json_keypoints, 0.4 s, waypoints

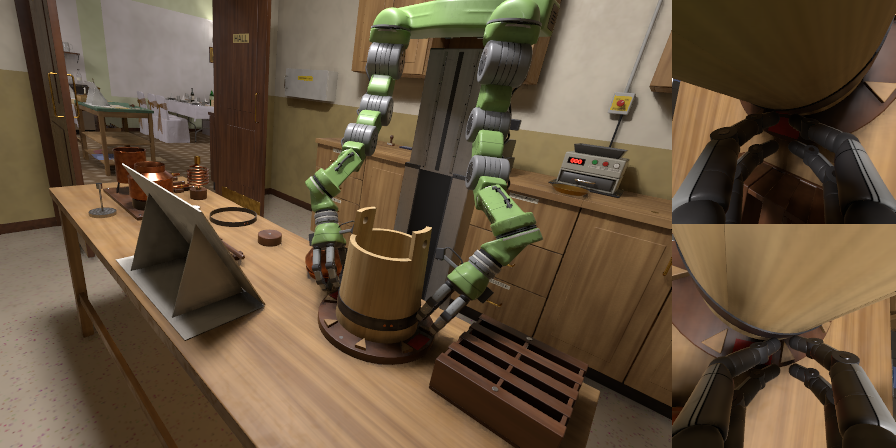R 593 108 56, 27 52 -81, 90 17 40, 9, tips 17 -11 145, 18 14 146, -18 13 146, -18 -13 146. L 548 342 62, 44 -34 -83, -90 -16 -41, 9, tips 17 12 146, 18 -13 147, -18 -13 146, -18 13 146. Base. Camera 1157 572 484, -71 -61 -35, -67 73 11
{"right": {"points": [561.3, 45.8, 153.4, 580.5, 105.2, 50.0, 606.3, 110.1, 61.5], "thumb": [16.9, -10.9, 145.0], "index": [18.4, 13.7, 146.0], "middle": [-18.4, 13.1, 146.0], "ring": [-18.4, -12.7, 146.2]}, "left": {"points": [495.3, 383.0, 161.7, 535.0, 340.1, 55.8, 561.4, 344.9, 67.9], "thumb": [16.7, 12.4, 145.7], "index": [18.4, -13.0, 146.5], "middle": [-18.4, -13.3, 145.9], "ring": [-18.4, 13.3, 145.9]}, "base": [0.0, 0.0, 0.000]}

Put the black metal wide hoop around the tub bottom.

{"right": {"points": [562.2, 42.2, 152.3, 579.5, 103.0, 49.1, 608.5, 108.3, 62.1], "thumb": [18.1, -14.6, 146.6], "index": [18.4, 13.2, 147.2], "middle": [-18.4, 13.2, 146.0], "ring": [-18.4, -13.7, 146.7]}, "left": {"points": [495.0, 385.6, 163.9, 532.5, 343.2, 56.9, 561.4, 348.3, 69.8], "thumb": [18.4, 14.1, 146.5], "index": [18.4, -14.2, 146.2], "middle": [-18.4, -13.4, 145.8], "ring": [-18.4, 13.5, 145.9]}}
